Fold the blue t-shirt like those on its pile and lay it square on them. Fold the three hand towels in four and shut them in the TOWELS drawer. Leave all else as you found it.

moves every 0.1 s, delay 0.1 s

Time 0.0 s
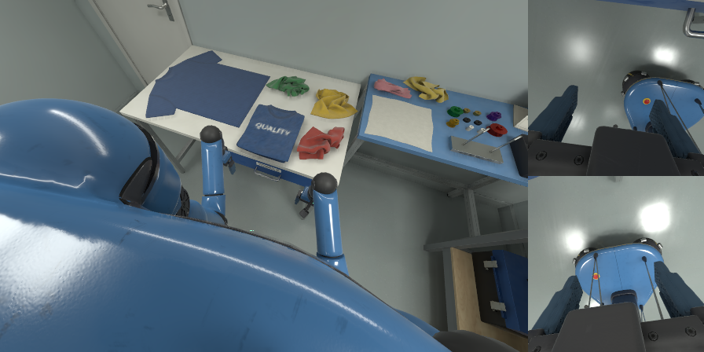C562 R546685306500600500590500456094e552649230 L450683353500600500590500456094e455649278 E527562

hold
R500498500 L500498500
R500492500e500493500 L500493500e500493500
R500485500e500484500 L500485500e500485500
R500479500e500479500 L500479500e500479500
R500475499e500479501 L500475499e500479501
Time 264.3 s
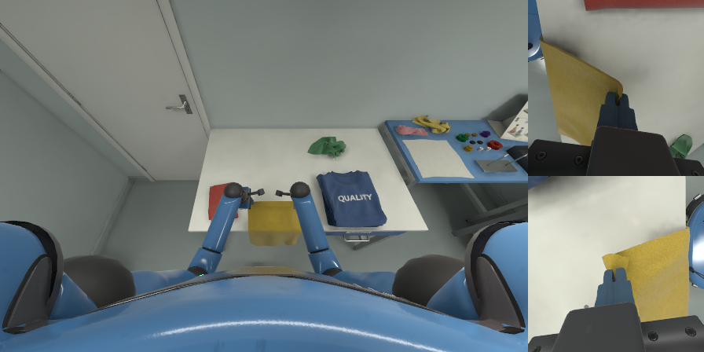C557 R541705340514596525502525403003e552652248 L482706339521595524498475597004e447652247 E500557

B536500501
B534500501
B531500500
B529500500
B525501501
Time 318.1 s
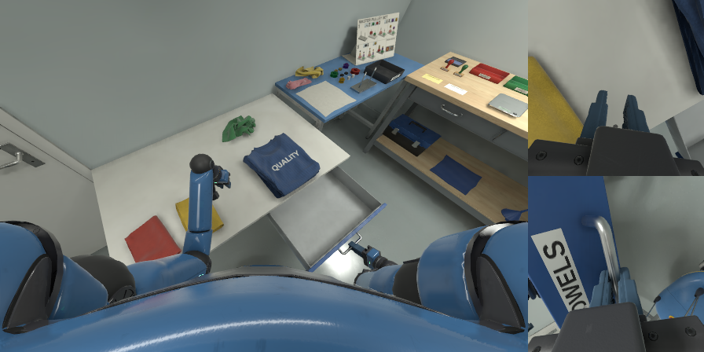C557 R608735295452558566535581453012e576649245 L454676346515597520599486496024e445650260 E500557

hold
R500500500
hold
hold
hold
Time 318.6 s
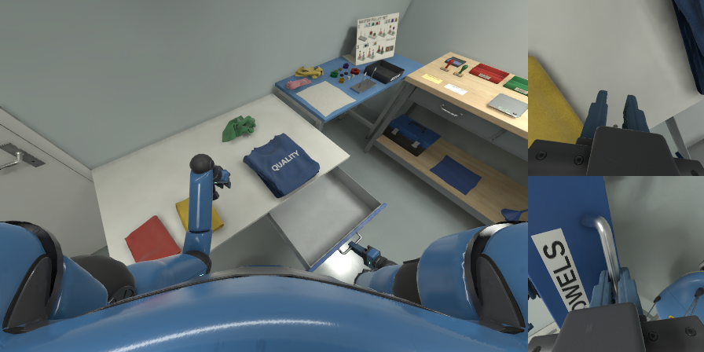C557 R608735295452558566535581453011e577649246 L454676346515597521599486496024e445650260 E500557

hold
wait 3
R500500500500500500524 L500500500500500500530
hold
hold
hold
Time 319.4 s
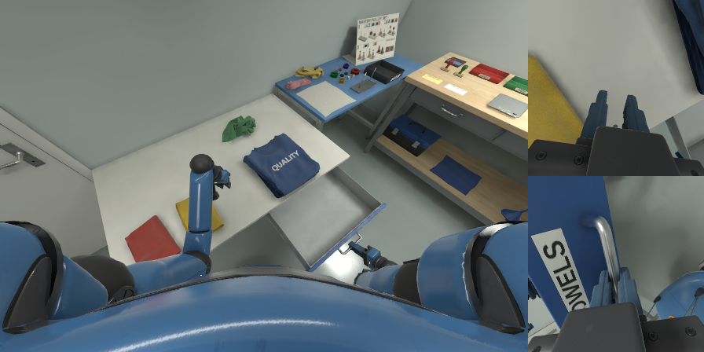C557 R608735295452558566535581453011e576649246 L454676346515597521599486496024e445650260 E500557

hold
hold
hold
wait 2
R502497496 L500499500500499500500
R506494491 L499499500500498500500
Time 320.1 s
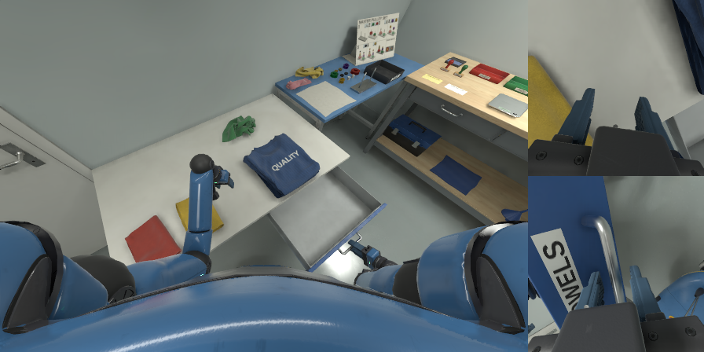C557 R608735295452558566535581453035e577649246 L454676346514597521599486496054e445650260 E500557

R508492488 L498500500500497500500
R508491487 L498500499500496499500
R507491489 L499500499500496499500
R506491491 L499500500500496500500
R505490494499501500500 L498500500500496500500
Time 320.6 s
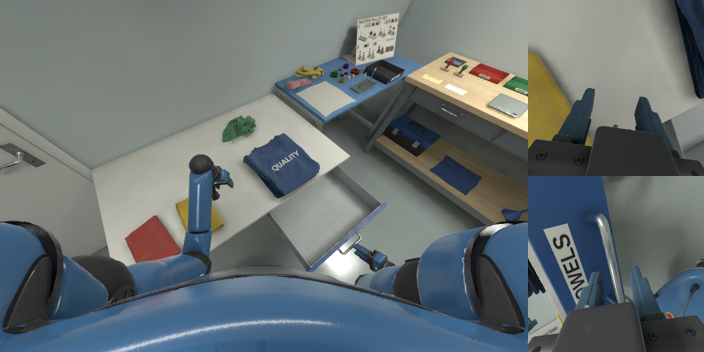C557 R612731289453558566535581453035e576649244 L454676346514597521599485502054e445650260 E500557

R503488498 L498500500499496499500
R502485500498501499500 L498500500499496499500
R502483502498502499500 L498500500500495499500
R502481503498502499500 L498500500500495499500
R503479504497502499500 L498500500500494499500
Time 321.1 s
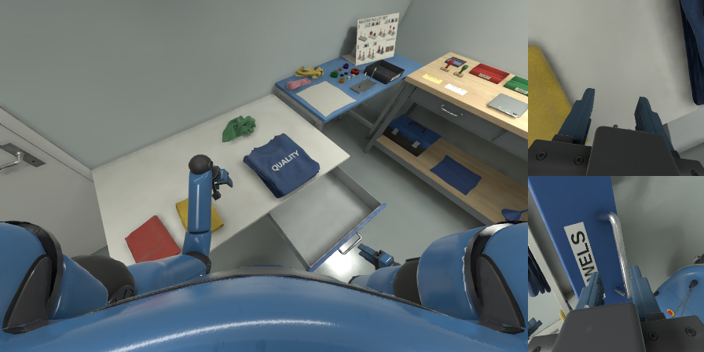C557 R614724288455561565534579450035e571650243 L453676346513597522598484510054e445650259 E500557

R504476504497503500500 L498500500500494500500
R504474505497503500500 L497500500500493500500
R503472506497503499500 L497500500499493499500
R502471507497503499500 L497500500499492498500
R501472507497503499500 L497500500500492499500
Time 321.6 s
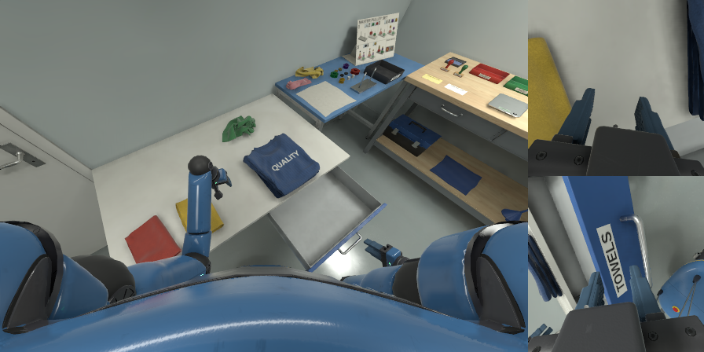C557 R616710290459566563533575443035e563651243 L451676346512597523596483522054e445650259 E500557

R500474507496503499500 L497500500500491499500
R498476508496503499500 L497500500499491499500
R495478509496504499500 L496500499499491499500
R489479511496504499500 L496500499500490499500
R484478514495504498500 L496501500500489498500
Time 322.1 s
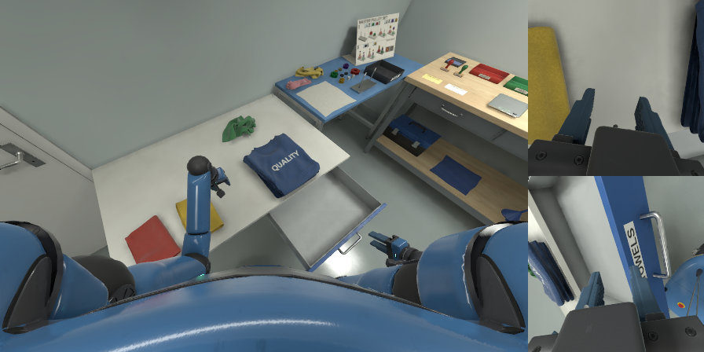C557 R615696295465572560531569435035e558652242 L450676346510597523590481538054e445650258 E500557

R479478517495504498500 L496501500499489498500
R474478520495504499500 L496500500499489498500
R469479523495505499500 L496500500499489499500
R466480525495505498500 L496500500499488499500
R463482526495505498500 L495500499500488498500
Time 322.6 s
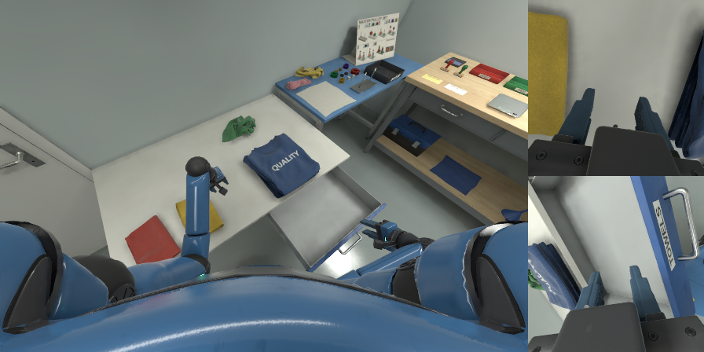C557 R603684305473579555527561425035e548652239 L448676346508597524580479557054e445650258 E500557

R461484527495505499500 L495500499500488498500
R460487526495504499500 L495501500499488499500
R460490525495504499500 L495501500499488499500
R461493525495505499500 L496500500499488498500
R462497523495505498500 L496500500499487498500
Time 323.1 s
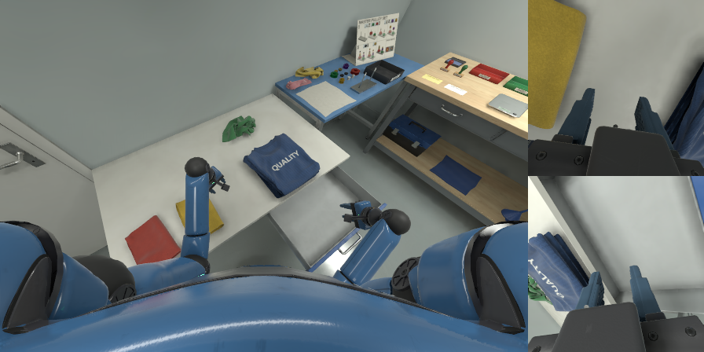C557 R581676319481586548522551417035e545651232 L445677346505597525564478574054e445650257 E500557

R464499520495504499500 L496500500500487498500
R464500519496503499500 L495500499500488499500
R464501518496503499500 L495500499499489499500
R463501517496503499500 L496501500499489498500
R464501516496503499500 L496501500499489498500
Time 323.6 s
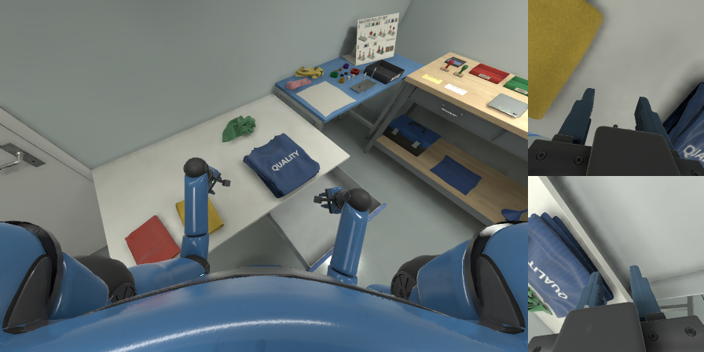C557 R561676330487590541517543411035e551652233 L442677345502597524544477587054e444650257 E500557

R464501514496503499500 L496500500499489499500
R465500513496503499500 L496500500500489499500
R465500512496503500500 L497500499500490499500
R466501511497503500500 L497500499499491499500
R468501510497503499500 L497500499499491499500
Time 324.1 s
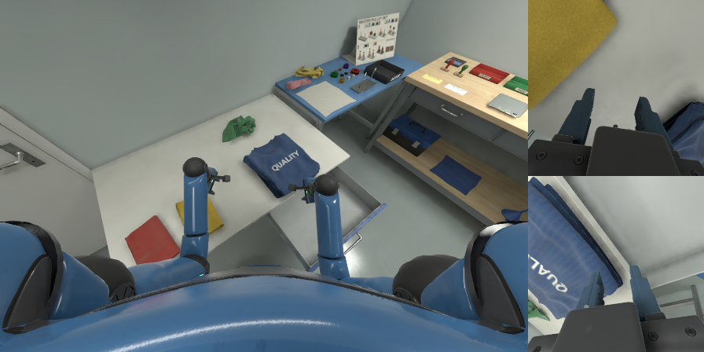C557 R541676337492594534512535407035e553652243 L440677345500597524524477594054e444650257 E500557

R469500510497503499500 L496500499500491499500
R470500509497502500500 L497500500500492499500
R471501508497502500500 L497500500500493499500
R473501507497502499500 L497500500499493499500
R475500506497502499500 L498501499499493499500
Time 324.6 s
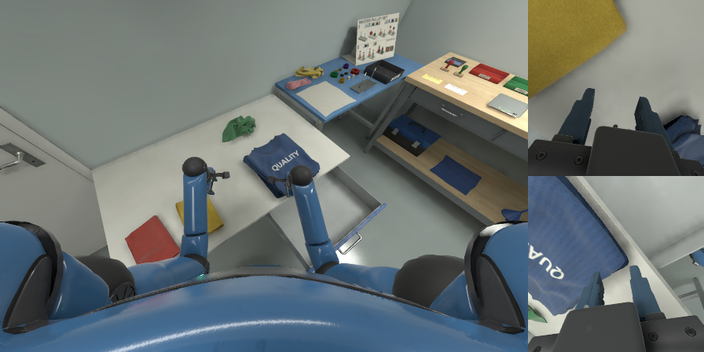C557 R524677342495595529507530405035e549651254 L439678345498597523508478597054e444650258 E500557

R476500506498502500500 L498500499500493499500
R478501505498501500500 L498500499500494499500
R480501504498501500500 L498500500500495499500
R481500504498502500500 L498500500500495499500
R482500504 L498500500500495499500
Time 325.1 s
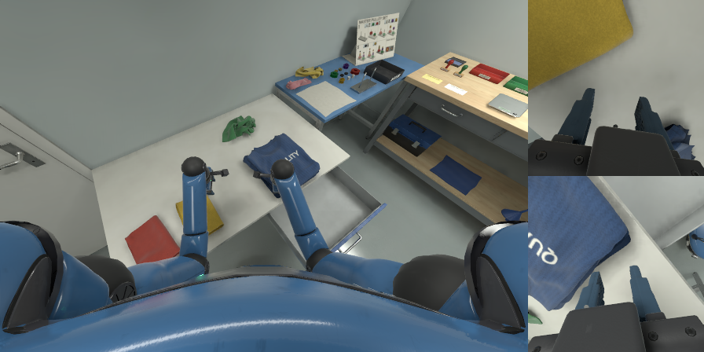C557 R511677345498597525504525403035e543649263 L437678345498598522496478598054e444650258 E500557

R483500504499501499500 L498500500499496500500
R485501503499501499500 L499500500499497500500
R485501503498501500500 L499500499500497500500
R486500502 L499500499500496499500
R487499502499501500500 L499500500500496499500
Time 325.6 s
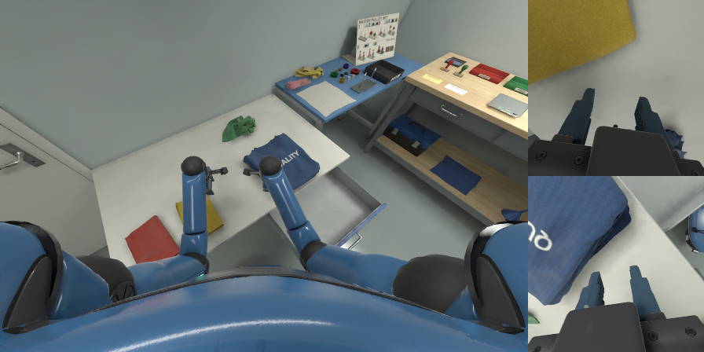C557 R502678347499598522502522403035e538647268 L437678345497598521489479597054e444650258 E500557

R488501502 L499500500500497500500
R492500502499501500500
R497499501
R499500500500500500500
hold
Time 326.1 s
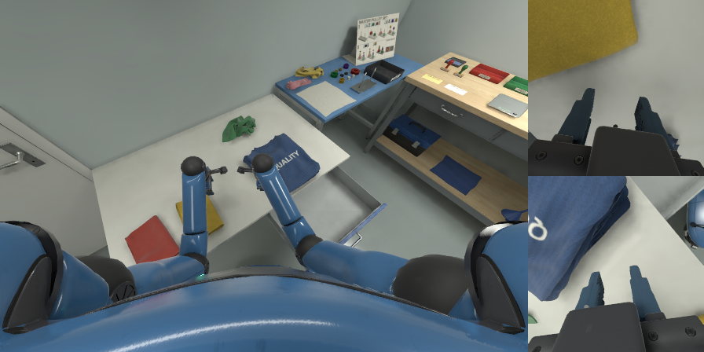C557 R497678348500598520501520402035e536645271 L436678345496598520484479597054e444650258 E500557

hold
hold
B500500501
B502501509
B505503521
L499500500 B508505535
